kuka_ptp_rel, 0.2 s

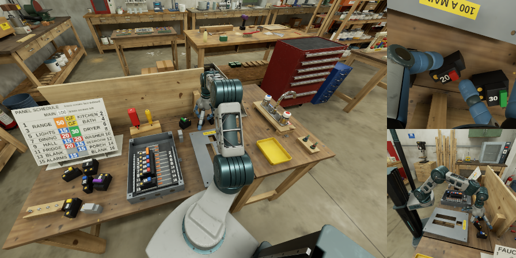R joints 78 -42 38 77 -3 64 -65, 479 -433 121, 3 0 -100, 86 52 3, 36, tips 0 -28 157, 125 0 138, 0 28 157, -124 0 138. Torso joints 574. Base. Head -43 46. Camera -1 108 747, 51 -48 -72, -68 -73 0

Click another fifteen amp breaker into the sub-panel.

PTP_REL {A1 -3.20, A2 7.31, A3 7.11, A4 -13.18, A5 0.10, A6 5.88, A7 -18.87}
GRIP(36.7)
